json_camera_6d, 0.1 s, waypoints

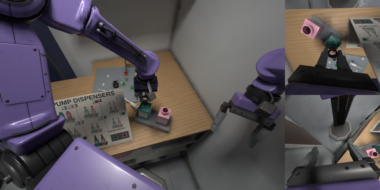R 274 119 394, -22 86 46, -89 -37 27, 94. L 13 12 608, 0 59 81, -100 4 -3, 30. Base. Head 28 54. Camera 700, 0 -59 -81
{"right": {"position": [0.274, 0.119, 0.394], "rotation": [-0.407, 0.348, -0.845, -0.886, -0.375, 0.273], "gripper": 0.094}, "left": {"position": [0.013, 0.012, 0.608], "rotation": [0.048, 0.810, -0.585, -0.999, 0.041, -0.026], "gripper": 0.030}, "base": [0.000, 0.000, 0.000], "head": [0.482, 0.942]}

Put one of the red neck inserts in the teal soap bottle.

{"right": {"position": [0.274, 0.119, 0.394], "rotation": [-0.407, 0.348, -0.844, -0.886, -0.374, 0.273], "gripper": 0.094}, "left": {"position": [0.013, 0.017, 0.606], "rotation": [0.048, 0.808, -0.588, -0.999, 0.040, -0.026], "gripper": 0.025}, "base": [0.000, 0.000, 0.000], "head": [0.482, 0.941]}
